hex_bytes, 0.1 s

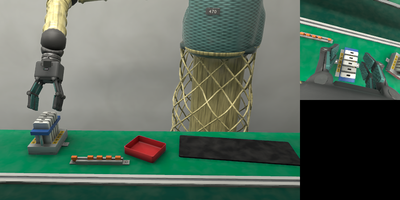R -346 351 820, -4 82 -57, -100 1 8, 71. Base. Camera 1257, 0 37 93, 100 0 0

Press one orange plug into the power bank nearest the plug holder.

82277B8167A67B88BA5E7800800800
